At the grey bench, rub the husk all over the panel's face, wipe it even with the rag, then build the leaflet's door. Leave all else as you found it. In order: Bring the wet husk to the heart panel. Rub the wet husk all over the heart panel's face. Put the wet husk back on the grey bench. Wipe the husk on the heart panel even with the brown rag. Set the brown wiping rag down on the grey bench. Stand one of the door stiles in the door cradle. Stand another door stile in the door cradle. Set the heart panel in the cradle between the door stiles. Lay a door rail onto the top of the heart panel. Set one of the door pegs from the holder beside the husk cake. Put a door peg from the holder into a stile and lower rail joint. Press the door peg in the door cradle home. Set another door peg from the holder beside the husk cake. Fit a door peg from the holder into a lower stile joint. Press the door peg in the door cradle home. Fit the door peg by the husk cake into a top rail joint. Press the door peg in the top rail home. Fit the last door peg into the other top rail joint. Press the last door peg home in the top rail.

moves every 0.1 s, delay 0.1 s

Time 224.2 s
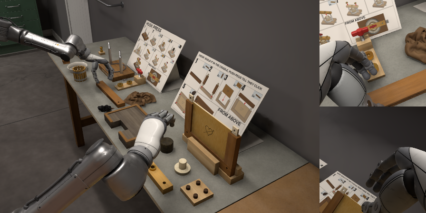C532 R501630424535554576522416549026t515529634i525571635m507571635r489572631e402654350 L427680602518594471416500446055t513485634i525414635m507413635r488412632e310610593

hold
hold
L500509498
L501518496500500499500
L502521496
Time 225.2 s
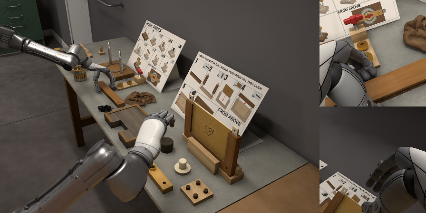C532 R501630424535554577522416549026t515529634i525571635m507571635r489572631e402654350 L428692601519594471416500446055t513485634i525414635m507413635r488412632e312618590

hold
Lt501495500i500502500m500502500r500502500
Lt501492500i500505500m500505500r500505500
Lm500505500
Lt501495500i500505500m500505500r500505500
Lt501495500i500505500m500505500r500505500
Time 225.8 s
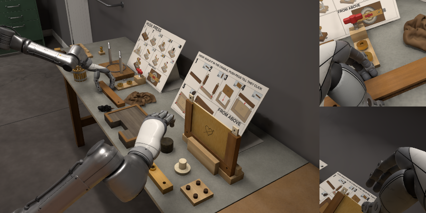C532 R501630424535554577522416549026t515529634i525571635m507571635r489572631e402654350 L428692601519594472416501446045t514478635i525418635m506418635r489416631e313619590

Li500505500m500505500r500505500
Lt500500499i500505500m500505500r500505500
Lt501492498i500504499m500502499r500506500
Lt502476493i499511497m500506497r500506500
Lt504461487i498518495m500509497r500503500
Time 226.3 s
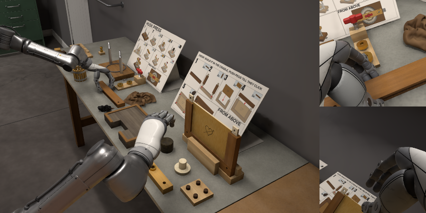C532 R501630424535554577522416549026t515529634i525571635m507571635r489572631e402654350 L428692601519594472416501446037t514476634i525423635m506423635r489423631e312619590

Lt505460484i498521493m500512496r500505499
Lt504461484i498522493r500506498
L499498499t504461485m499513496
L499488499t504462485i499523493
L499477500t504464486i499521494m499512496r500504499
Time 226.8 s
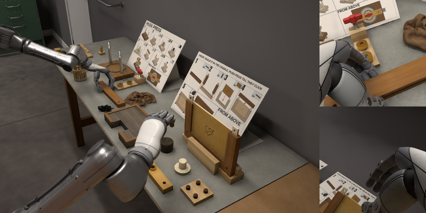C532 R502630424535554577522416549026t515529634i525571635m507571635r489572631e402654350 L428691601519594471416500446034t515473634i524423635m506423635r489423631e312618590

L500471500t503470490i499517496m500509497r500503500
L500471499t502472491i499516496
L499471499t503468489i498518495m500510497
L499473500t503464487i498521494m500512497r500505499e499482507
L499483500t504461484i498523493m500513496r500506499e501486505
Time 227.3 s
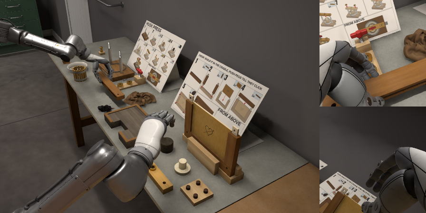C532 R501630424535554577522416549026t515529634i525571635m507571635r489572631e402654350 L428676601519594472416501446034t515473634i524423635m506423635r489422631e310610593

L499493500t504461484e502494502
Lt504461484
Lt504461485
R499499502500500502500t500498500i500503500m500503500r500502500 L501497497500501499500t504461485
R496499518500500510500t499494500i500506500m500506500r500506500 L507490484503510495500t504461484
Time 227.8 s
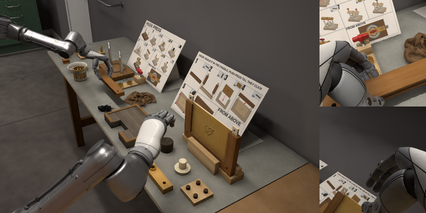C532 R501630424534554577523416549027t515529634i525572635m507572635r489573631e403654350 L428675601519594471415501447034t515473634i525423635m507423635r489423632e310608594

R494499534501501519500t499493500i500508500m500508500r500508500 L514483471506520491500t504461484
R492499542501502523500 L518479465507524488500t504461484
R492499544501502523500e517500513 L518477464508524486500t504461484
R492499544502501523500e518506524 L518477463509523485500t504461484
R492499543502501524500e518509530 L518477462510522483500t504461484
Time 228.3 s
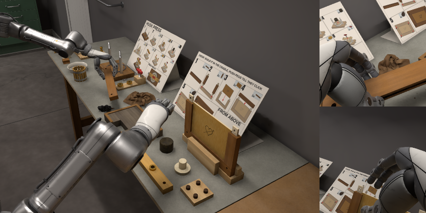C532 R497631446511562577555431547041t514522634i525580635m507580635r489581632e410653354 L438664583528593476404525486034t515473634i525423635m507423635r489423632e313605595

R492500543501502524500e518509534 L518477461510520482500t504461485
R492500543501502523500e517508537 L518477460510518480500t504461485
R492500543501501523500e517507539 L518477459511515479500t504461484
R492501543501501523500 L518478458512513478500t504461484
R492501542501501523500 L518478459512511477500t504461484
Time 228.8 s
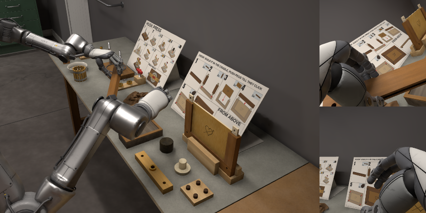C532 R492632470485560578581462545041t514522634i525580635m507580635r489581632e419657373 L449652563554583483421556524034t515473634i525423635m507423635r489423632e317615591

R492501542501502523500 L519478459512508477500t504461484
R492501542501502523500 L519478458512505477500t504461484
R491501542501501523500 L518478458513503476500t504461484r500506498
R491502541501501521500 L518479459513500476500t504461484
R491503538501501518500 L519480459512497477500t503461485
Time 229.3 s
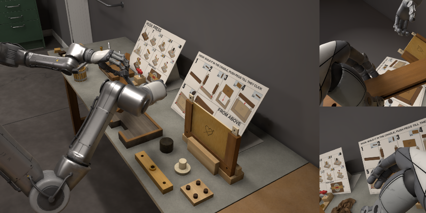C532 R487632493463547580590499543041t514522634i525580635m507580635r489581632e425658394 L461640541583556495452574547034t515473634i525423635m507423635r489423631e324642573

R489506531501501510500 L519480458512494477500t503461484r500505499
R489508523500501503500 L518481460512493479500t504461484
R492506512 L511487474508495488500t503461484
L503494490502498495500t503461485
Lt503461485
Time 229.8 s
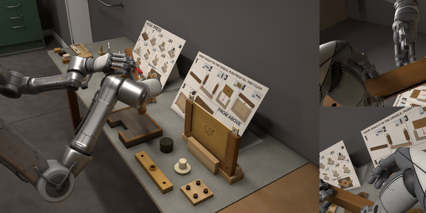C532 R483636504459543581590507542041t514522634i525580635m507580635r489581632e423659402 L470631526595531510469577556034t515473634i525423635m507423635r489423631e332660547

Lt503461485
L498499501500500500500t503461484
Lt503461484
Lt503461485
R500499498 Lt503461485
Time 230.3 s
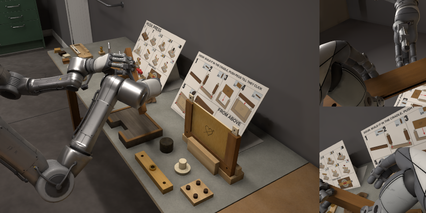C532 R483636504459543581591507542041t514522634i525580635m507580635r489581632e423659402 L469632527595530510469577556034t515473634i525423635m507423635r489423631e332660547

Lt503461485
Lt503461485
Lt503461485
Lt503461485
R495501504 Lt503461485
R490506512500501501500 Lt503461485
R487509518 Lt503461485
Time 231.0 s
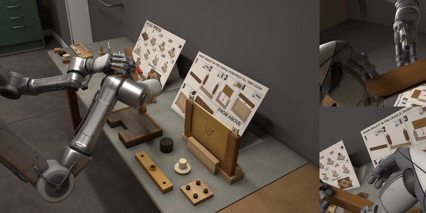C532 R482636505459543581591507542041t514522634i525580635m507580635r489581632e422660403 L469632527595530510469577556034t515473634i525423635m507423635r489423631e332660547

R486509519501501500500e487507518 L499499500t503461485
R488508518501501500500e490505513 Lt503461485
R490507516500501500500e499500503 Lt503461485
R493505511e504497498 Lt503461485
R497502504e503498498 Lt503461485
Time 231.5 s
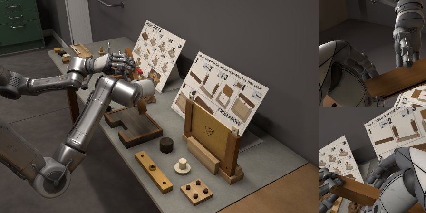C532 R477641514460542581591508540041t514522634i525580635m507580635r489581632e418661407 L469632527595530510469577556034t515473634i525423635m507423635r489423631e332660547

Lt503461485
Lt503461485
Lt503461485
Lt503461485
R498499500 Lt503461485
Lt503461485
Lt503461485
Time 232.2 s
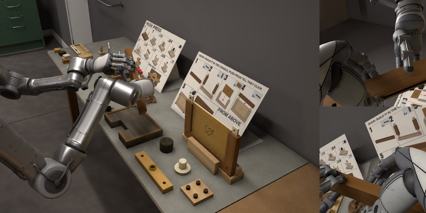C532 R476642515461542582591508540041t514522634i525580635m507580635r489581632e418661407 L470632527595530510469577556034t515473634i525423635m507423635r489423631e332660547

R499499500 Lt503461485
Lt503461485
Lt503461485
Rt500502500m500498500r500498500 Lt503461485
Rt501505500i500496500m500495500r500495500 Lt503461485
Rr500495500 Lt503462485
Rt501504500m500495500r500495500 Lt503462485
Rt501503500i500497500m500495500r500495500 Lt503461485
Rt500503500i500497500m500495500r500495500 Lt503461485
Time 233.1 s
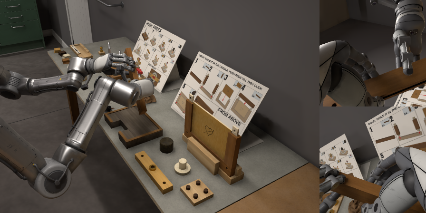C532 R476642515461542582591508540031t515528634i525576635m507574635r489574632e418661407 L470632527595530510469577556034t515473634i525423635m507423635r489423631e332660547

Rt501503500i500497500m500495500r500494500 Lt503462485
Rt501503500i500497500m500495500r500494500 Lt503462485
Rt501504500i500497500m500495500r500494500 Lt503462485
Ri500497500m500495500r500494500 Lt503462485
Rt500499500i500497501m500499500r500497500 Lt503462485
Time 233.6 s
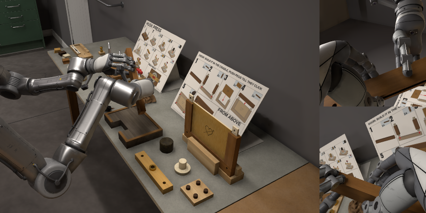C532 R476642515461542582591508540021t515532634i525571635m507567636r489566632e418661407 L469632527595530510469577556034t515473634i525424635m507423635r489422631e332660547

Ri500497501r500500499 Lt503462485
Ri500496500m500501499 Lt503462485
Ri500494500 Lt503462485
Ri500494500 Lt503462485
Rt501507499i499496499m500498500 Lt503462485
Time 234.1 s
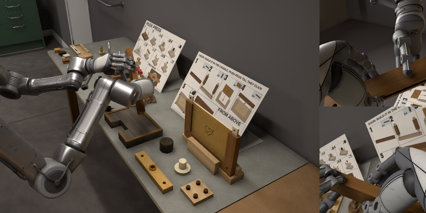C532 R476642515461542582591508540020t515530634i525566636m507567635r489565631e418661407 L469632527595530510469577556034t515473634i525424635m507423635r489422631e332660547

Rt502523493i498489495m499494498r500498499 Lt503462485
Rt504536485i497481491m499490496r500496499 Lt503462485
Rt504538483i497478490m499489495r500495498 Lt503462485
Rt504537483i497477490m500488495 Lt503462485
Rt504537483 Lt503462485
Rt504537483 Lt503462485
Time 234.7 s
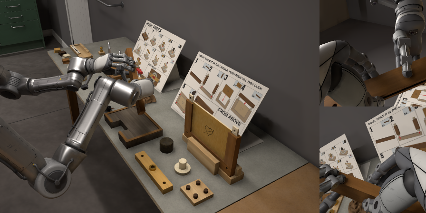C532 R476642515461542582591508540015t516534634i526565635m507565635r489565631e418661407 L469632527595530510469577556034t515473634i525424635m507423635r489422631e332660547

Rt504537483 Lt503462485r500506498
Rt504537483 Lt502470490i498517495m499510497r500504499
Rt504537483 Lt500490498i499506499m500503499r500501500
Rt504537483 Lt500501500i500499500m500499500r500499500
Rt504537483
Rt504537483 Li500499500m500499500r500499500
Rt504537483 Lt500500499i500499500m500499500r500499500
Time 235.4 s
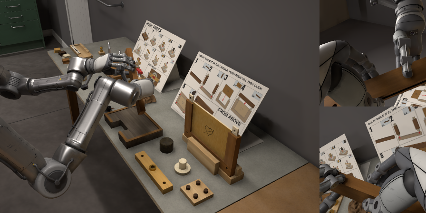C532 R476642515461543581591508540015t516534634i526565635m507565635r489565631e418661407 L469632527595530510469577556038t514476634i525422635m507421635r489421631e332660547

Rt504537483 Lt500502500i500497500m500497500r500497500
Rt504537483 Lt499507500i500493500m500494500r500494500
Rt504537483 Lt498510500i500491500m500492500r500491500
Rt504537483 Lt499507500i500495500r500494500
Rt504537483 Lt500502500i500499500m499498500r500498500
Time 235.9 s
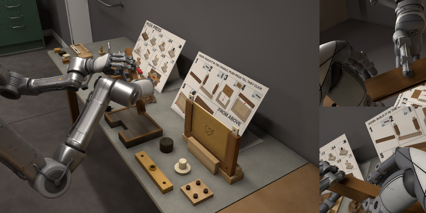C532 R476642515461542581591508540015t516534634i526565635m507565635r489565631e418661407 L470632527595530510469577556056t513485634i525413635m507413635r489412631e332660547

Rt504537483 Li500502500m499501500r500501500
Rt504537483 L498499499
Rt504537483 L491497498i500501500
Rt504537483 L484494498
Rt503537483 L477492498
Rt503537483 L473491497
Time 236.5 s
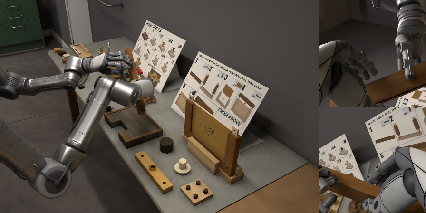C532 R476642515461542581591508540015t516534634i526565635m507565635r489565631e418661407 L464630526595530510469577556054t513484634i525414635m506414635r489413631e327661548

Rt503537483 L471490496
Rt503537483 L471490496
Rt503537483 L481493498
Rt503537483
Rt503537483
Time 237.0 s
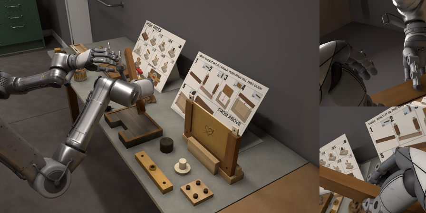C532 R476642515461543581591508540015t516534634i526565635m507565635r489565631e418661407 L453626525595530510469577556054t513484634i525414635m506414635r489413631e319661549

Rt503537483
Rt503537483 L499499499
Rt503537483
Rt503537483 L498499499
Rt503537483
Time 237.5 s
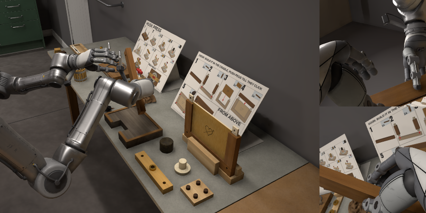C532 R476642515461543581591508540015t516534634i526565635m507565635r489565631e418661407 L453626525595530510469577556054t513484634i525414635m506414635r489413631e319661549

Rt503537483
Rt503537483 L499499499
Rt503537483
Rt503537483
R508496492498499499500t503537483 L492503506497497501500
R525492481494498496500t503537483 L480509520490491502500
R538489472491498494500t503537483 L471513529485487503500
R542487468490497493500t503537483 L469514531484485503500
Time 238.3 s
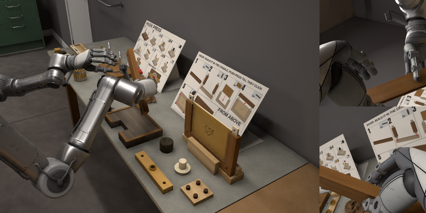C532 R484641510461549578591507541015t516534634i526565635m507565635r489565631e428656402 L447629531593534515463581545054t513484634i525414635m506414635r489413631e310666540

R542487468490497493500t503537483 L469514531483485503500
R541488469490497494500t503537483 L469515533483485503500
R541488470490498494500t503537483 L469515533484484503500
R541488470490498493500t503537483 L469515533484484503500
R540488470490497493500t503537483 L469514534484484503500
